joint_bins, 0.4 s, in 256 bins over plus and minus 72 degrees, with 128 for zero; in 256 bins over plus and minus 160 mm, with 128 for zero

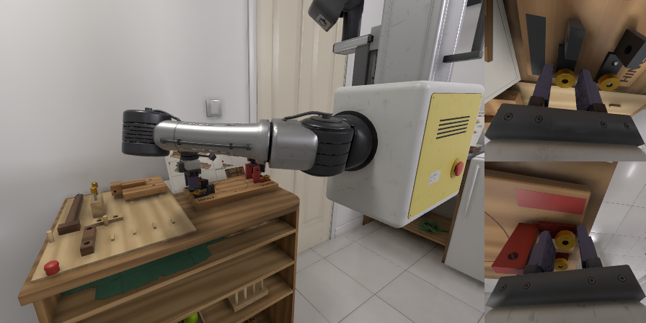R joints 87 9 -92 81 -93 87 -126, 544 36 63, 0 0 -100, 31 -95 0, 35. L joints 98 55 -109 94 94 -78 126, 548 352 63, 0 1 -100, -100 3 0, 35. Torso joints 272. Base. Camera -252 589 367, 83 -49 -26, -51 -86 -2

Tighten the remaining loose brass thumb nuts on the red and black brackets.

128 128 128 128 128 127 93 0 127 128 130 128 128 128 163 3 128 128 128 128
